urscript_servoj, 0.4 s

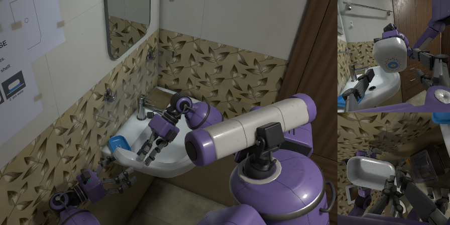R joints 28 42 14 124 -99 90 66, 484 -179 1023, 29 67 -69, -39 -57 -72, 0. L joints 60 18 -19 63 -54 92 -80, 526 -103 1028, -45 -88 14, -88 47 10, 106. Torso joints 479. Camera 83 570 1960, 29 -71 -64, -91 -42 5
servoj([0.4849, 0.7398, 0.2457, 2.1646, -1.7244, 1.5792, 1.1448]) # right
rq_move(255) # right
servoj([1.0391, 0.3225, -0.3346, 1.0915, -0.9426, 1.6137, -1.4050]) # left
rq_move(44) # left
set_torso([0.479])

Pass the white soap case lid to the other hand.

servoj([1.0352, 0.3165, -0.3378, 1.1149, -0.9454, 1.5950, -1.3913]) # left
rq_move(124) # left
